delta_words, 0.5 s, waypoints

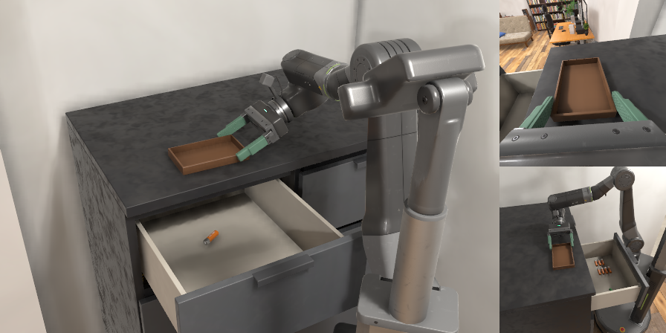R -44 619 1175, -81 44 -39, -43 0 90, 100. Camera 841, 0 50 87, 100 1 0

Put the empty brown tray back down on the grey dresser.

R right 0 tipaway 0 open 10
